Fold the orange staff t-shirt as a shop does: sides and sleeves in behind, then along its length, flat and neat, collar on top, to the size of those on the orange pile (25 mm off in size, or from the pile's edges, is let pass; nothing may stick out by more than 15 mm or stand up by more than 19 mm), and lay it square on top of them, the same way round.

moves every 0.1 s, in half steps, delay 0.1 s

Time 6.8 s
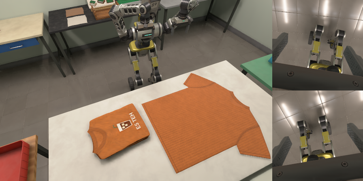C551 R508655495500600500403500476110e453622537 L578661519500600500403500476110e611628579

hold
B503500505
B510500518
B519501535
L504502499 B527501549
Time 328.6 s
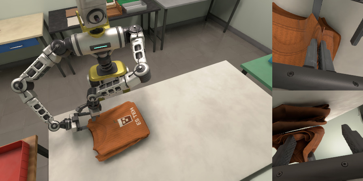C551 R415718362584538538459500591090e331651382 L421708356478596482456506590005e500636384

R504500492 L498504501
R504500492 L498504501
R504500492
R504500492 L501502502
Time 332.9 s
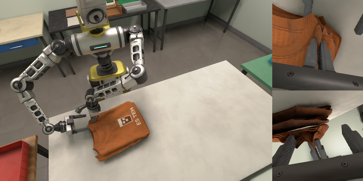C551 R408717358584538538459500591090e331650382 L419714358484596479456511589005e495638384

R482496491 L498504501497498497500
R482496491 L499506503497498497500
R484494491 L499506503499500496500
R487494492 L500506500499500496500
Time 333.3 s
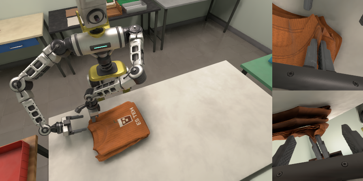C551 R404716356584538538459500591090e330649383 L419715358486596477456515588005e493638384

R487496494 L500504500
R489496493 L498504501497500499500
R492496494 L498502501497500499500
L500502500
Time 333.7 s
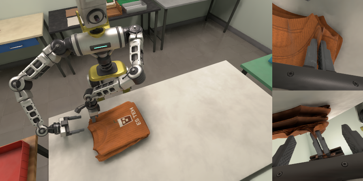C551 R401715354584538538459500591090e329649383 L418716358488596476456517588005e492639384

hold
R500500500
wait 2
L500500500499500498510
L500500500499500498509
hold
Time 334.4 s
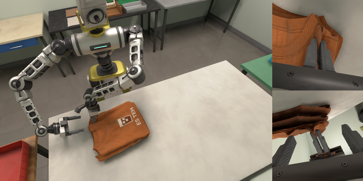C551 R401715354584538538459500591090e329649383 L419716358489596476456517588005e492639384

L500500500
hold
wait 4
L500496500
L500494500
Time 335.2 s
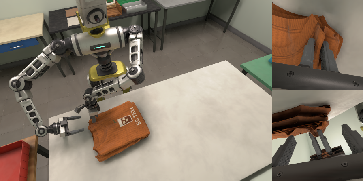C551 R401715354584538538459500591090e329649383 L419716358489596475456517588014e491639384

L501494502
L499494503
hold
L500498500
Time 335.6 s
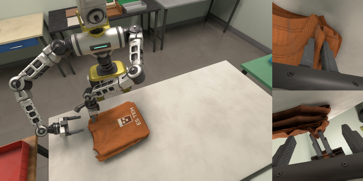C551 R401715354584538538459500591090e329649383 L418715359489596475456517588014e492638384

hold
hold
L500498500500500500494
L499496503
L499496503500500500497
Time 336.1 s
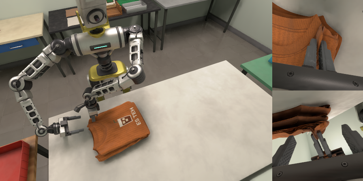C551 R401715354584538538459500591090e329649383 L418714359489596475456517588007e492638384

hold
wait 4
L500498500
L500494500
L500490500
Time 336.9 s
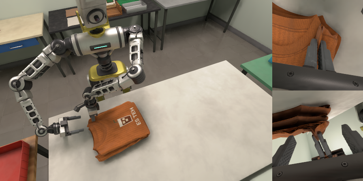C551 R401715354584538538459500591090e329649383 L418713359489596476456517588005e492637384

L501490502e501486497
L501490502
L500492500
L500496500
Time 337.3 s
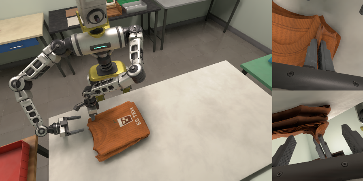C551 R401715354584538538459500591090e329649383 L418712359489596475456517588005e492635383

hold
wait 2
L501502502500500500514
L501504502
hold
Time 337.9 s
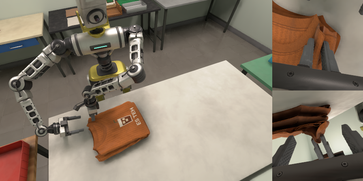C551 R401715354584538538459500591090e329649383 L418712359489596476456517588019e492635383

L500502500
hold
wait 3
L495502504502500499509
L492504507501500497500
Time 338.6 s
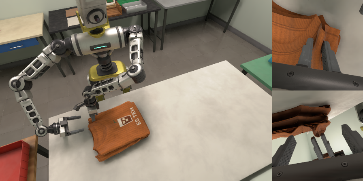C551 R401715354584538538459500591090e329649383 L418712359489596476456517588021e492636384

L493508505502500495500
L498510501
L499510498
L499508498
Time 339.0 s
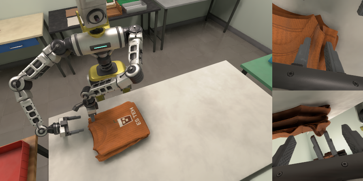C551 R401715354584538538459500591090e329649383 L417714360491597477456517588028e489637384

hold
L499502498
hold
L500500500
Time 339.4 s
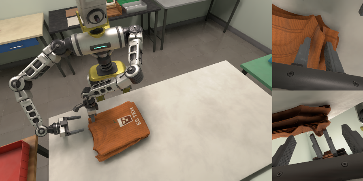C551 R401715354584538538459500591090e329649383 L417715360491597477457517588028e489637384

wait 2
L500500500499500498492
hold
L500500500500500500492
hold
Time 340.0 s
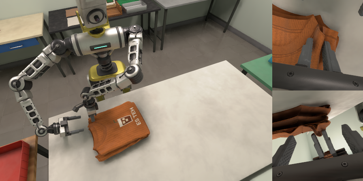C551 R401715354584538538459500591090e329649383 L417715360492597477457518588020e489637384

L500500500500500500495
hold
L500500500500500500497
hold
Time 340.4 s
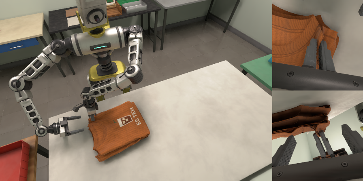C551 R401715354584538538459500591090e329649383 L417715360492597477457517588005e489637384

hold
hold
L500500500500500500497
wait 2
L500496500
L500492500
L501490502
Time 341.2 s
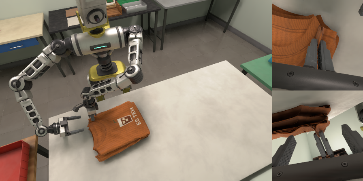C551 R401715354584538538459500591090e329649383 L417714360492597477457517588004e489637384

L501488502
L500488500
L500490500
hold
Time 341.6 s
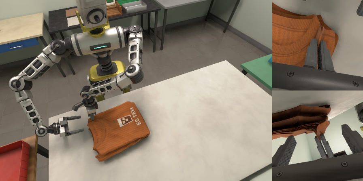C551 R401715354584538538459500591090e329649383 L417712360492597477456517588004e489636384

hold
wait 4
R501500502 L500498500501500502500
R500502506 L501496497501500504500
R499502509 L504494494501500504500
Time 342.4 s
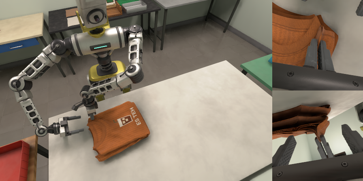C551 R401715354584538538459500591090e329649383 L417711360491597477456517588004e490635383

R499502509 L504494494502500506500
R499502509 L504492494502500506500
R499504511 L505492496502502506500
R500504513 L506492494502502506500
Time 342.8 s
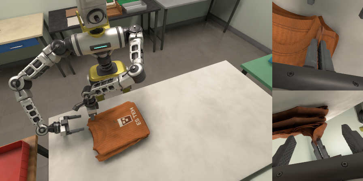C551 R401716357584538538459500591090e328648384 L418709359487597479456514589004e494635383

R500504513 L506494494502500506500
R499502511 L504494494502500506500
R499502509 L504494494502502506500
R499502509 L502494495502502506500
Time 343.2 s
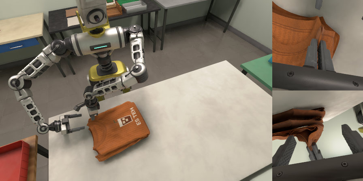C551 R401716359584538538459500591090e328648385 L419708358483596480456511589004e496635384

R500502506 L503496497
R499500504 L502498499501500502500
hold
L500500500
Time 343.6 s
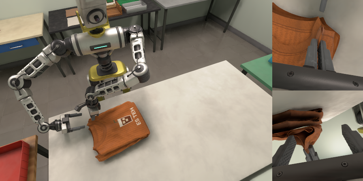C551 R401716360584538538459500591090e327648386 L420707357480596481457509590004e499635384

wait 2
R503502503 L500498500
R506502506 L500496500
R510502509 L500492500
R510502511 L502492499
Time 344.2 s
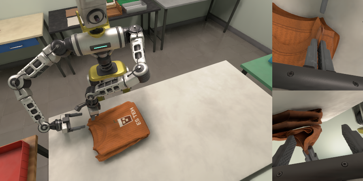C551 R401717361584538538459500591090e327648386 L420707357480596481457509590004e499635384

R513502513 L502494499
R515502512 L500494500
R517502511
R517502511
